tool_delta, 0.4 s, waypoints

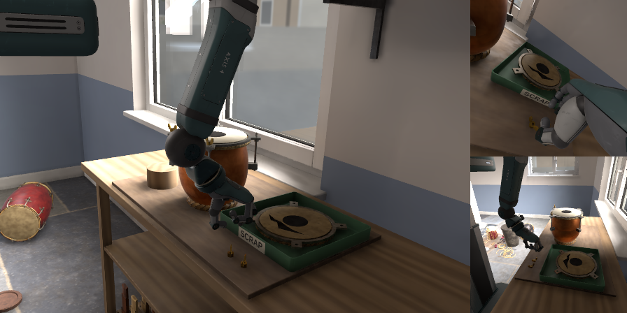R 8 413 797, -4 99 10, 94 0 35, 13, tips 17 27 106, 17 67 108, 6 43 74. Camera 1274, 1 30 96, 100 -4 0

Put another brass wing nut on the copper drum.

R492500570500500500501t500499500i500500500m499500500
